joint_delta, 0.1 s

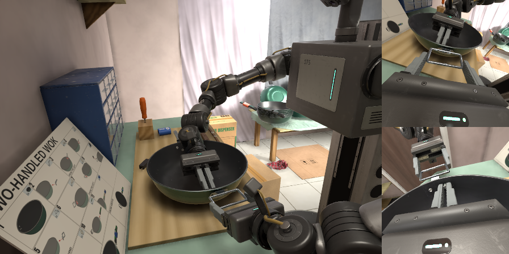R joints 75 3 -98 65 -10 26 -110, 576 207 87, -5 96 -28, 100 5 0, 8. L joints 88 64 -121 93 4 47 -113, 541 291 97, 18 -94 -29, -98 -19 0, 85. Torso joints 599. Base. Camera 701 727 475, -15 -92 -36, -98 18 -5

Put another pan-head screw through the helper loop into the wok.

R499496500496500500500492 L500500500500500500500490 B500500500
